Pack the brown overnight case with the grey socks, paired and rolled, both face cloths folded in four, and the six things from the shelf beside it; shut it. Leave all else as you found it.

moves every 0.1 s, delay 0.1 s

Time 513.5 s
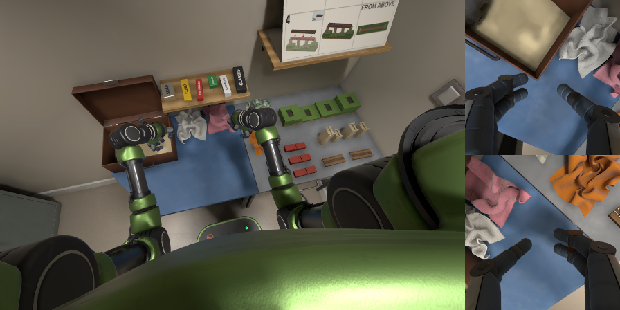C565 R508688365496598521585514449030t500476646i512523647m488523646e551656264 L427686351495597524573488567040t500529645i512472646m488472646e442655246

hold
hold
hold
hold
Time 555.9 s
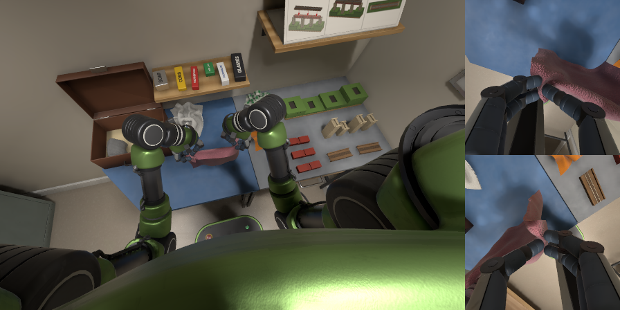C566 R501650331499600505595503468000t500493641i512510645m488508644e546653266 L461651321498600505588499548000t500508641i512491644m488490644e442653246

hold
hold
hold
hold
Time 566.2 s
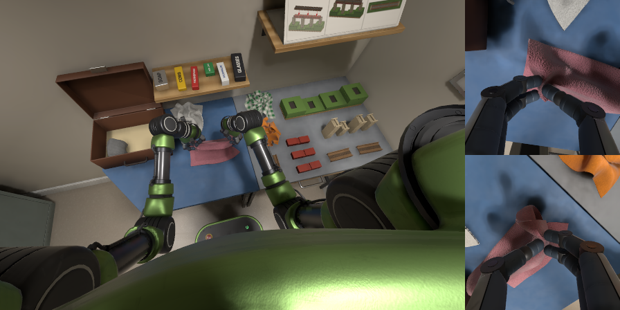C566 R496694359499600507585505447000t500493641i512510645m488508644e546653268 L455694351499600507593499536000t500508641i512491644m488490644e441651256

R506511487498499499500 L505510488498503500500
R505512488498499499500 L505511488498503499500
R504512488498499499500 L505512489498503500500
R504512488 L504512489498503500500
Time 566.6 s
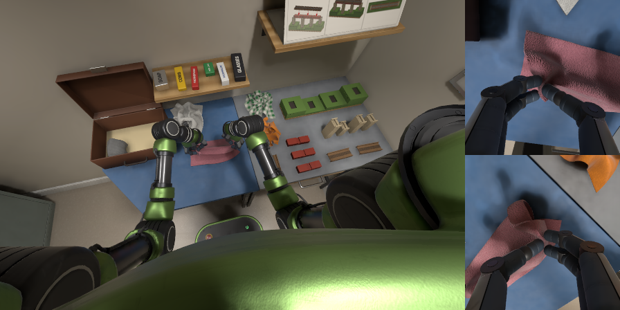C566 R498697355499600504585503448000t500493641i512510645m488508644e547653265 L457697347499600504594499533000t500508641i512491644m488490644e441652253

R504512488498500500500 L504512490498503500500
R504512489498500500500 L504512490498503499500
R504513490498500500500 L504513490498503499500
R503514491498500499500 L503514492498503499500m500516493
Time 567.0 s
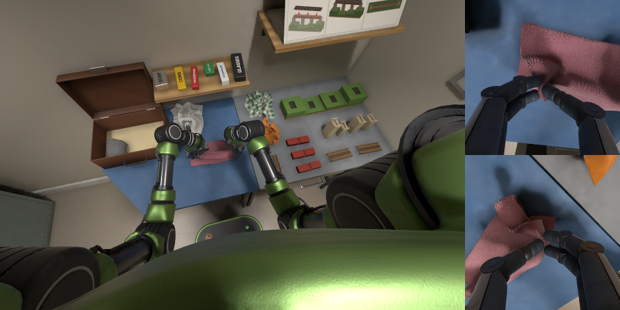C566 R499702351500600502586501448000t500493641i512510645m488508644e548653262 L458702344500600502595500530000t500507641i512491644m488490644e441652251

R502514493 L502515493
R501514496 L501514496499502500500
R501513499499500500500 L500514498i500515493
R500511500 L500511500
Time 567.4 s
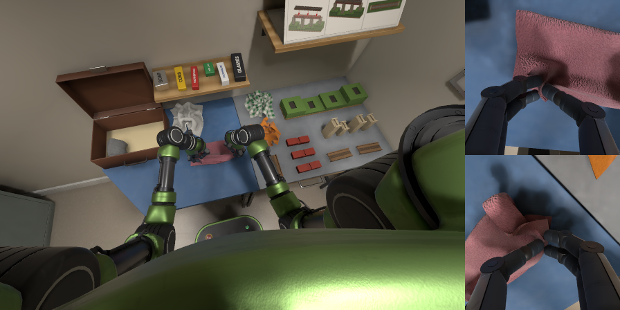C566 R500707349500600500586500448000t500493641i512510645m488508644e549653261 L459707342500600500596500527000t500508641i512491644m488490644e441652250

R500509501 L500509501
hold
hold
hold
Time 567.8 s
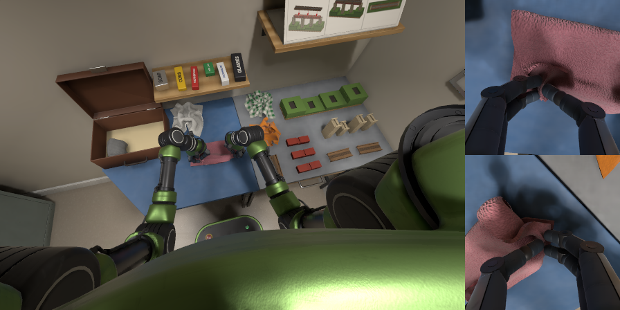C566 R500710350500600500586500448000t500493641i512510645m488508644e549653261 L459710342500600500596500527000t500508641i512491644m488490644e441652251

hold
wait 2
R500501499 L500501499
hold
hold
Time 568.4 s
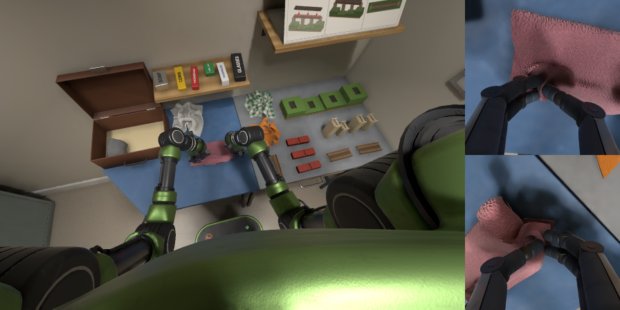C566 R500710350500600500586500448000t500493641i512510645m488508644e549653261 L459710342500600500596500527000t500508641i512491644m488490644e441652251

hold
R502500499t500516492i500484493m500486494 L499500499t500484491i500514494m500515493
R502500498t500513494i500486494m500488495 L498500498t500485493i500513495m500514494
R503500498t500508497i500490496m500493497 L497500498t500490496i500509497m500509496
R503500497t500497501i500500499m500502500 L497499498t500502501i500498500m500499500
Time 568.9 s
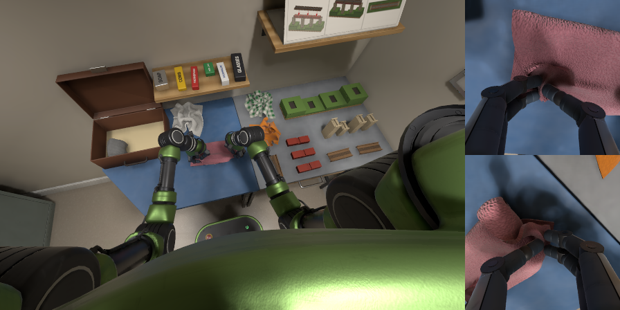C566 R501710350500600500586500448000t500493641i512510645m488508645e549653261 L459710342500600500596500527000t500508641i512491644m488491644e441652251

Rt500489504i500507501m500509502 L497499498t500510504i500492502m500492502
R503499498t500488504m500510502 L497500498t500512504i500490502m500491502
R503499498t500484504i500510502m500511502 L497500499t500514503i500489502m500489502
R503499498t500488502i500506501m500506501 L497500499t500509501i500493501m500494501
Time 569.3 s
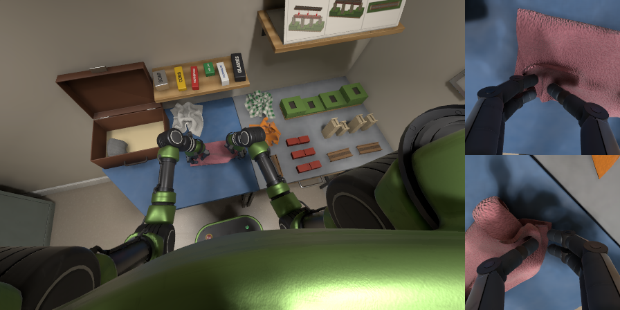C566 R502710349500600500586500448014t500484645i512516646m488516646e549653260 L458710342500600500596500527016t500517645i512484646m488484646e441652251

R503500498t500487501i500506500m500506500 L497499499t500509501i500491501m500495501
R502500498t500490500i500504500 L497499498t500507500i500492500m500496500
R502500497t500490500i500505500m500506500 L497500498t500509500i500490500m500495500
R503499497t500492499i500505500m500506500 L497500498i500491500
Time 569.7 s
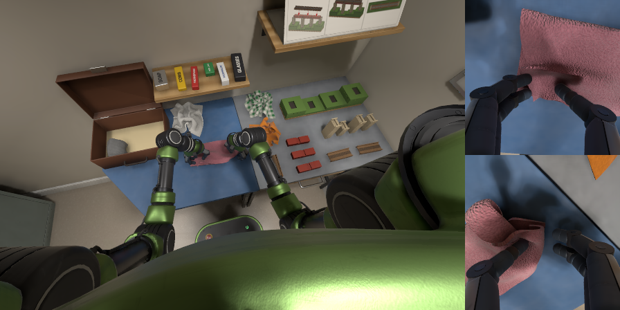C566 R502710349500600500586500448035t500470646i512522647m488522646e549653259 L457710342500600500596500527033t500527646i512476646m488477647e441652250

Rt500494499i500506500m500505500 L497500499t500508500i500490500m500495500
R503499498t500494499i500507500m500506500 L497499499t500508499i500490500m500494500
R503500498t500499500i500505500 L497499499i500496500
R503500498t500503500 L498499498i500501500
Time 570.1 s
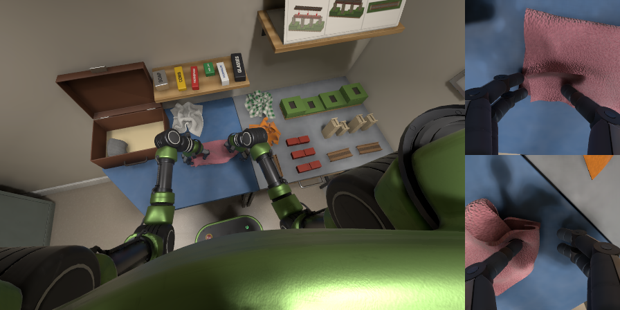C566 R503710348500600500586500448049t500463645i512529647m488529647e550653259 L455710341500600500596500527050t500536645i512465646m488471647e441652250

Rt500505500 Lt500498500i500504500
Lt500495501
Rt500503500
hold
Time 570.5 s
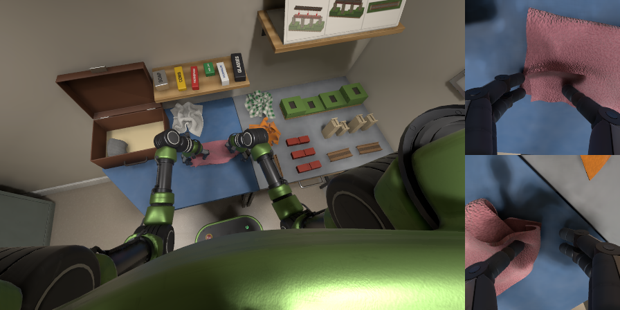C566 R504710348500600500586500448047t500467645i512531647m488531647e550653258 L455710341500600500596500527049t500535645i512468646m488469647e441652250

Lt500498500
hold
R500497499 L499498500
R500494499501499500500 L498494501
R500490499501498500500 L497490502
R500486499501496500500 L497486503
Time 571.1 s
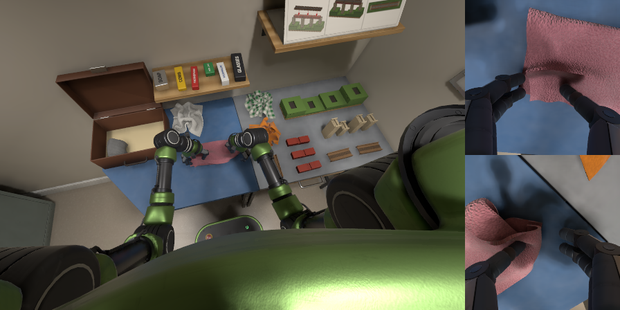C566 R504709348500600500586500448046t500468645i512531647m488531647e550653258 L455710341500600500596500527047t500532646i512468646m488469647e441652250

R501483500501494501500 L496484503500500499500
R502483502501490503500 L495483504501500498500
R504484503501486506500 L494484504501500497500t500501500i500499500m500499500
R507485505502483507500 L493485505502500496500
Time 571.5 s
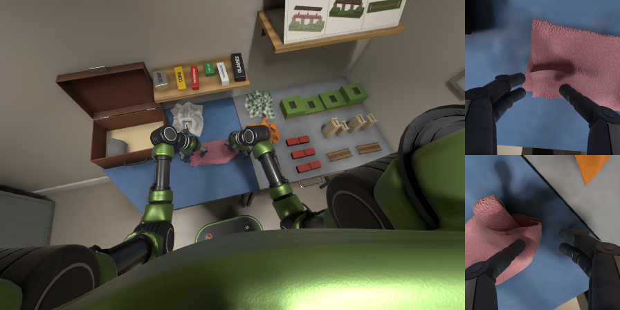C566 R504704348499600501589501454046t500468645i512531647m488531647e550653258 L454705343501600500596499527046t500532646i512468646m488469647e441652251

R509486506502481508500 L493486504501500495500
R511487508502480508500 L492487504501500494500m500499500
R513489510502481508500 L492489505501500494500t500501500m500499500
R514491511502482508500 L492491504502500495500
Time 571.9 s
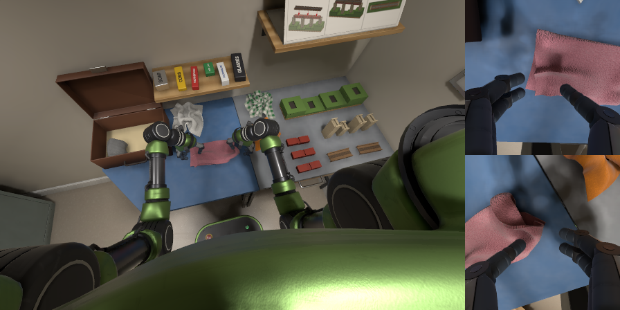C566 R507700350490599502596510474046t500468645i512531647m488531647e549653261 L451700344507600502596493527048t500533646i512468646m488468647e440652253

R514493510502485507500 L493494504502500496500
R512495509502487506500 L494495502501500496500
R508497506501491504500 L496497501
R504498503 L498498500
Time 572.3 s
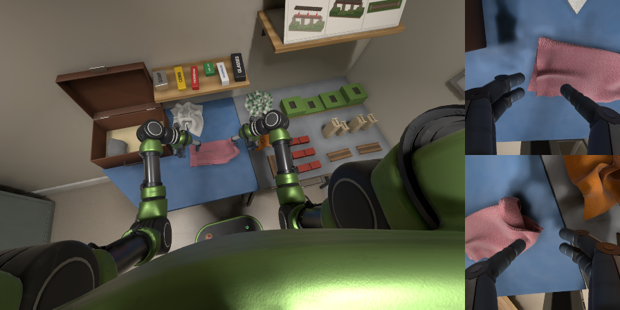C566 R511697354481598502598519493046t500468645i512531647m488531647e548653266 L449697346512599504596487527049t500534646i512468646m488468647e438651254

hold
hold
hold
R497499501500499497500 L501501500
R494500502500498494500i500499500m500499500 L501503500500501500500
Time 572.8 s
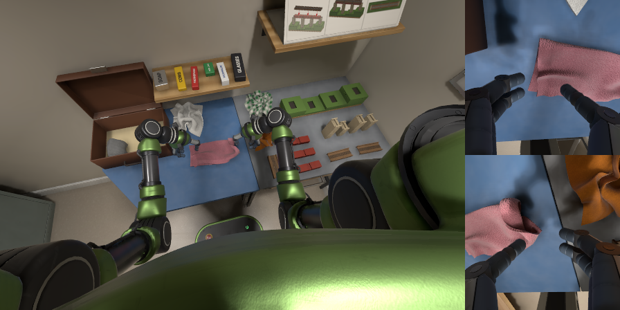C566 R512697355479598501598521498046t500468645i512531647m488531647e548653268 L448697346513599503595486527049t500534646i512468646m488468647e438651255

R489500505501497490500m500499500 L502506501500502501500
R485500506501496487500 L503507501
R482499508501495484500t500501500 L504508502501503501500
R482499508501495483500t500500501 L504509502500503501500
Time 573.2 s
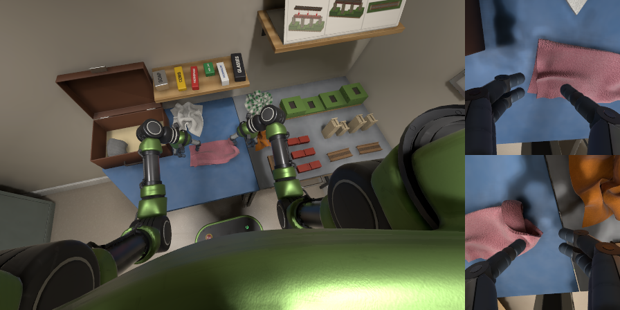C566 R509697357489599501599511501045t500468645i512530647m488530647e547653271 L449699347513599503596487525049t500534646i512468646m488468647e438651255

R481499508501494482500t500504500i500497500m500497500 L503510502500503501500
R481500508501494482500t500500501i500499500m500499500 L503510501500503501500
R482500507501494482500t500501500 L503511501500503501500
R482499507501494482500 L503510501500503501500
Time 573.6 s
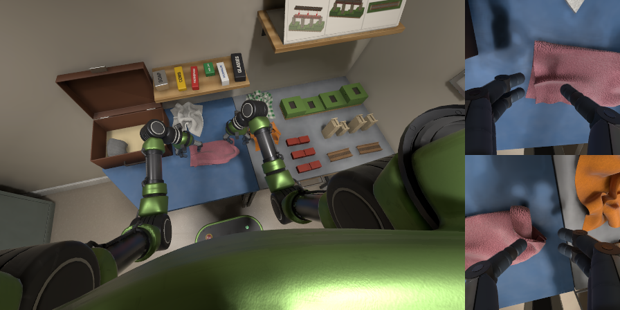C566 R503697360510600502599490508042t500470646i512529647m488528647e543652279 L450702348512599503597488522049t500534646i512468646m488468647e438651257

R482500507501494483500 L502510500
R483501507502495483500t500501500 L502510500501502501500
R484504506503495483500 L501510499
R484507506503495483500 L501510499
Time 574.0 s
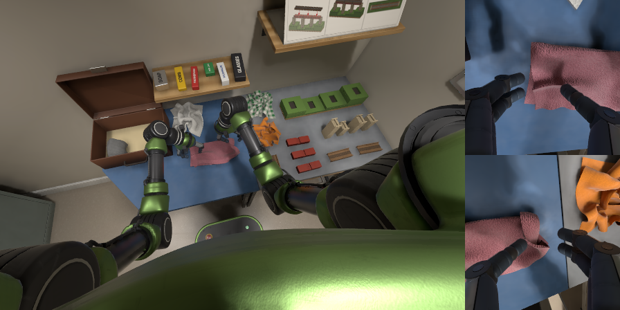C566 R498698362530595504594470514042t500470646i512529647m488529647e536649286 L451706348511599502598489519049t500534646i512468646m488468647e439651257

R485511505503495484500i500499500 L501510499
R486512505503495485500m500499500 L501509499
R489512503503495488500 L501507500
R492509503502496491500 L501505500
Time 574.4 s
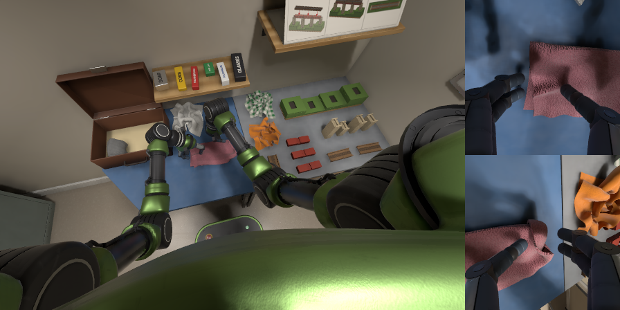C566 R493701365548587510585451518041t500471646i512529647m488529647e529647290 L451710348510599503598489518049t500534646i512468646m488468647e439651257

R496505501
R498502500501499498500 L501501499
hold
Lm500499500
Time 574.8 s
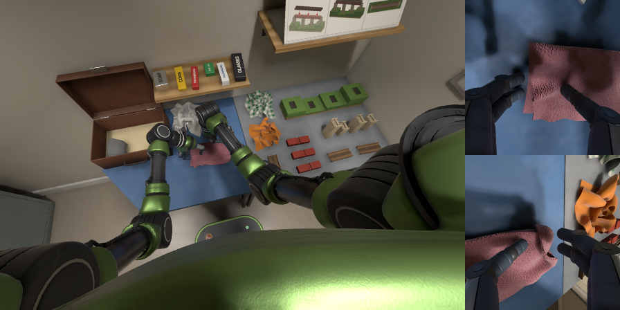C566 R491703366555583513580444520041t500471646i512528647m488528647e526645292 L451711348510599503598489518049t500534645i512468646m488468647e439651258

hold
hold
hold
Lm500499500
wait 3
L500501499
hold
L501502499
hold
L501502499m500498500
hold
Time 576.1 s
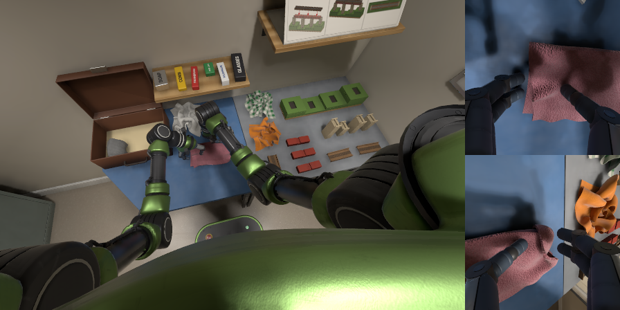C566 R491703366554583513580444520040t500471646i512528647m488528647e526645292 L451711348510599503598489518049t500534645i512468646m488468646e439651258

Lt500501500i500499501m500498501
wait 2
R502501500500500499500
R504503501
R506505502500500498500
R507505502501501498500
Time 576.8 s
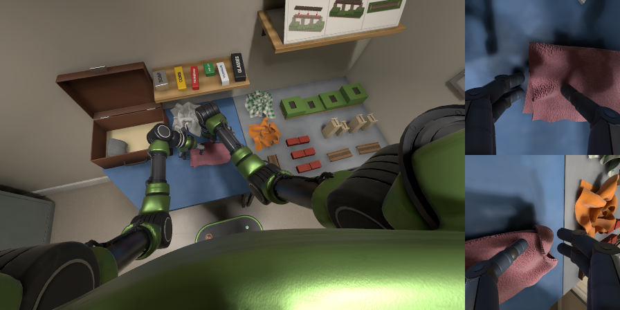C566 R491704366555582513580443520040t500471646i512528647m488528647e526645292 L451711348510599503598490518050t500534645i512468647m488468646e439651258

R509504503501501497500
R510502503
R512501503501500498500 Li500498500
R512500503501500498500
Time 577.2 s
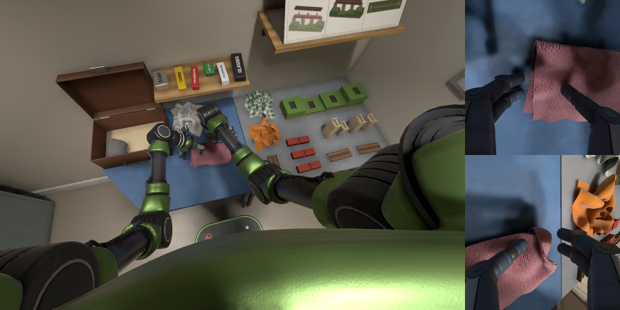C566 R494705367558581513578441519041t500471646i512528647m488528647e526645293 L451711348510599503598490518050t500534645i512468647m488467646e439651258

R513500503501500498500
R513500503501500498500 Lm500498501
R513500502500500498500 Lt500499500
R514500502
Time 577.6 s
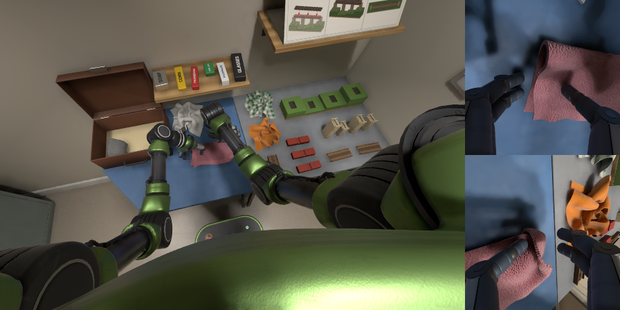C566 R499706368559579514577439518041t500470646i512528647m488528647e527646292 L451711348510599503598490518051t500535645i512467646m488467646e439651258

R514499503t500501499
R515499503
R515499503
R515500503
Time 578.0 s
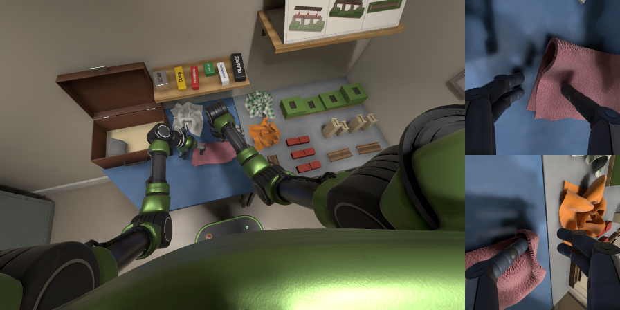C566 R503705370560579514577438518040t500471645i512528647m488528647e529646292 L451711348510599503598490518050t500534645i512467646m488467646e439651258

R515500503
R514500503 Lt500498500i500499501
R513499502t500500501
R513499502
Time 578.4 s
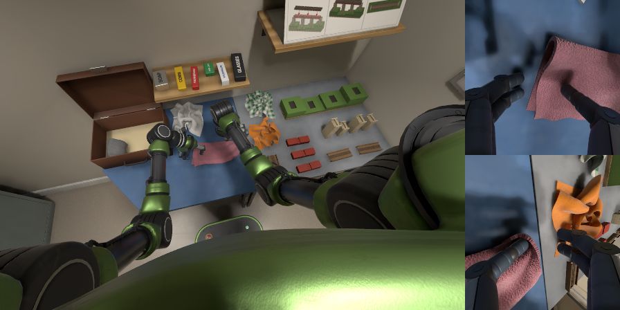C566 R508705371560579514577438518040t500471645i512528647m488528647e531647291 L451711348510599503598490518050t500534646i512467647m488467647e439651258

R511499502 Lm500498501
R510500502
R509498502
R508496501500500501500
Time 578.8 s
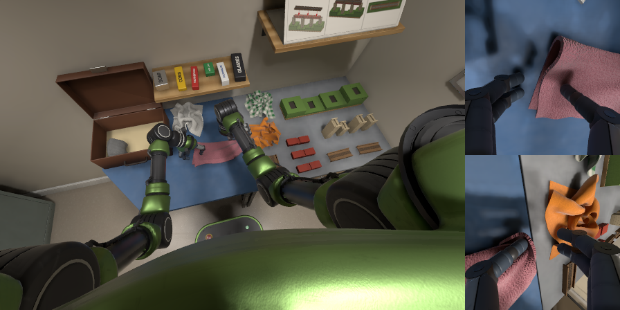C566 R512705372560579514577438518041t500470646i512528647m488528647e533647291 L451711348510599503598490518049t500533646i512467647m488467647e439651258

R507492500500499502500 Li500499500
R506489499500499503500
R505487499499500504500 Lt500501500
R503486498499501506500 Lt500501500
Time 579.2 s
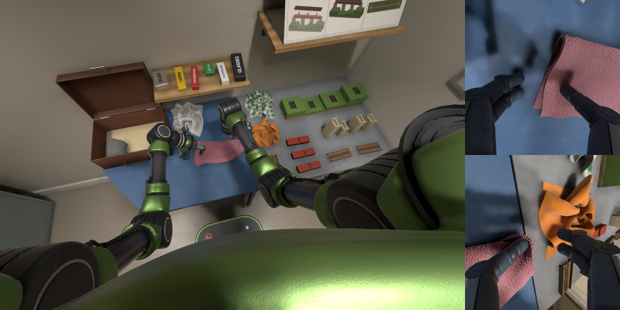C566 R514703372558580514578440519040t500471646i512528647m488528647e534648290 L451711348510599503598490518049t500533646i512467647m488467647e439651258

R501486497498501508500
R500487496498501510500
R500487496497502511500
R499488495497502512500
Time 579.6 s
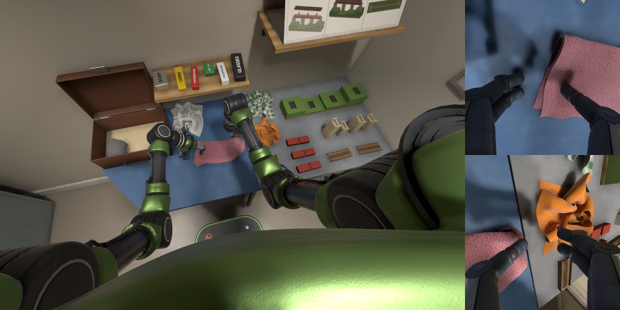C566 R514698371550586512584449519040t500471646i512528647m488528647e536648289 L451711348510599503598490518050t500534646i512467647m488467647e439651258

R498488494497502511500
R497490493498501510500
R497491493498501509500
R497493495499501507500
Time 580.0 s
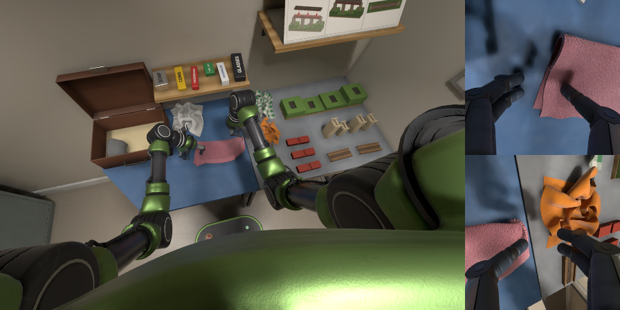C566 R513695369538592508590461519040t500471646i512528647m488528647e538649288 L451711348510599503598490518050t500534646i512467647m488467647e439651258

Li500499500
R499498498 Li500500499
Li500500499
Li500501500
Li500500501
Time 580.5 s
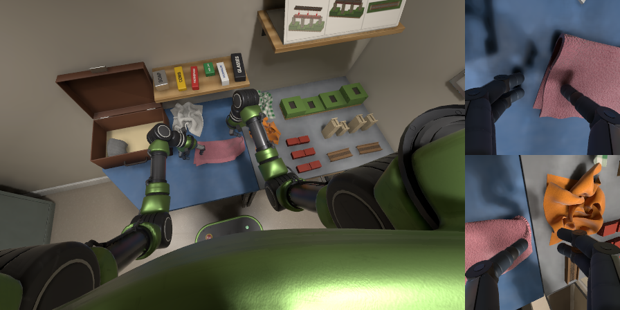C566 R513694368534594507592465519040t500471646i512528647m488528647e539649287 L451711348510599503598490518050t500534646i512467647m488467647e439651258

hold
L500499499500500500500
L500497499
L501496499500501500500
L502495500500502500500m500499500
L506496502500504501500m500501499
L511497506500507501500
